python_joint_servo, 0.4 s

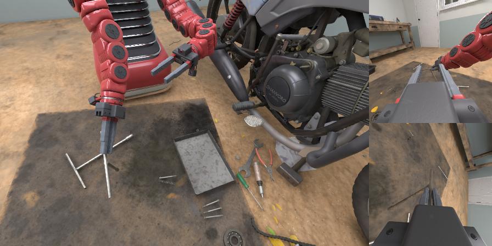R joints 17 30 -20 -13 79 13 -106, 801 -184 321, 74 -34 -58, 25 -66 71, 9. L joints 5 9 9 18 97 -24 -79, 686 28 465, 50 -86 -9, -87 -50 0, 45. Torso joints 199. Camera 1141 -83 794, -59 26 -77, 35 93 4
right.servo_j([0.297, 0.516, -0.347, -0.232, 1.382, 0.223, -1.843])
right.gripper.move(0.009)
left.servo_j([0.084, 0.163, 0.150, 0.308, 1.691, -0.417, -1.371])
left.gripper.move(0.045)
torso.move(0.199)

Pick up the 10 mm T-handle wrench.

right.servo_j([0.389, 0.546, -0.377, -0.221, 1.201, 0.133, -1.902])
right.gripper.move(0.000)
left.servo_j([0.084, 0.163, 0.149, 0.308, 1.691, -0.417, -1.374])
torso.move(0.200)
